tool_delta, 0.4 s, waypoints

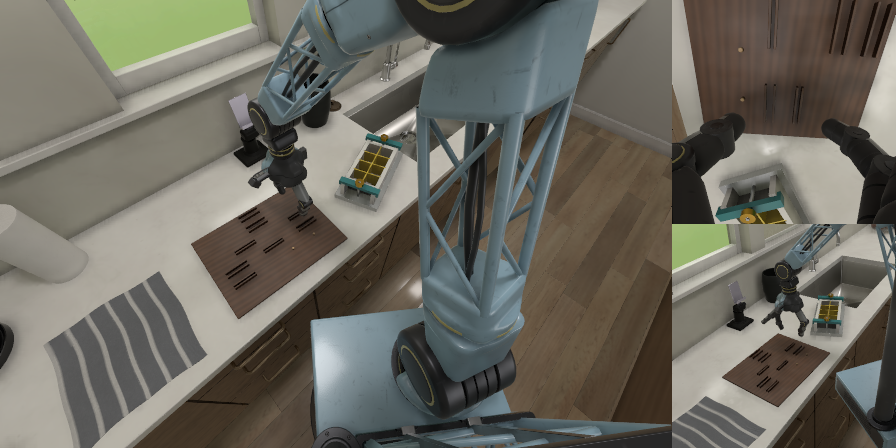R -127 623 503, -1 100 0, -66 -1 75, 78, tips 0 -52 176, 30 125 157, 0 50 178, -30 122 159. Camera 1675, 0 83 56, 100 0 0

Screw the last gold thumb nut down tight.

R501501419501500500499t500500500i500500500m500500500r500503497
